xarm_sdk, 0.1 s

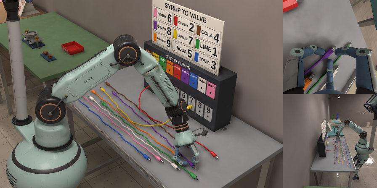R 419 -384 15, -7 -53 -84, -92 -29 26, 29, tips 0 -23 133, 19 11 132, -20 11 132. Base. Camera -477 -1204 1101, 52 68 -52, 79 -61 0
arm.set_servo_cartesian([419.2, -384.2, 15.1, 162.7, -28.1, -64.2])
arm.set_gripper_position(176)
arm.move_thumb(0.0, -23.3, 132.9)
arm.move_index(19.1, 11.0, 132.3)
arm.move_middle(-19.7, 11.1, 132.3)
base.move(0.0, 0.0, 0.0)

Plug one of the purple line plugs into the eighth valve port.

arm.set_servo_cartesian([419.2, -384.3, 10.1, 162.7, -28.2, -64.2])
arm.set_gripper_position(178)
arm.move_thumb(0.0, -23.6, 132.9)
arm.move_index(18.8, 10.9, 131.7)
arm.move_middle(-19.8, 11.1, 132.2)
base.move(-0.1, 0.0, 0.0)
